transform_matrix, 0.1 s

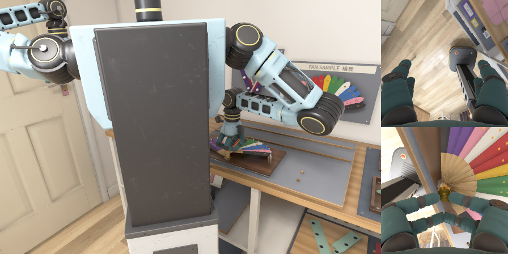R 231 -267 849, 0 1 -100, 46 -89 -1, 12, tips 19 -14 108, 19 14 109, -19 4 107, -19 -6 107. L 362 307 1166, 0 0 -100, 0 -100 0, 112, tips 19 66 131, 19 -66 131, -19 -66 131, -19 66 131. Base. Camera -574 8 1322, 91 -13 -40, -16 -99 -5
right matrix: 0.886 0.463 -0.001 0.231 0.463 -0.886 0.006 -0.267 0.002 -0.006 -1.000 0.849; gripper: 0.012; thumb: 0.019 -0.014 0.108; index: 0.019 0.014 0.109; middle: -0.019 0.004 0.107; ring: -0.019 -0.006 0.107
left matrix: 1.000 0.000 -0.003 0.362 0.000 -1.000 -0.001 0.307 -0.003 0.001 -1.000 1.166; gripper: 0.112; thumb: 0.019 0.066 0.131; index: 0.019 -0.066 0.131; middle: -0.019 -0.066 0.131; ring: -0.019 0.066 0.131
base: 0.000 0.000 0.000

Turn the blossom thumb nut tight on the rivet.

right matrix: 0.993 -0.116 -0.005 0.228 -0.116 -0.993 0.000 -0.255 -0.005 0.000 -1.000 0.849; gripper: 0.000; thumb: 0.019 -0.002 0.100; index: 0.019 -0.003 0.095; middle: -0.019 -0.010 0.094; ring: -0.019 0.008 0.094
left matrix: 1.000 0.000 -0.003 0.362 0.000 -1.000 -0.002 0.307 -0.003 0.002 -1.000 1.166
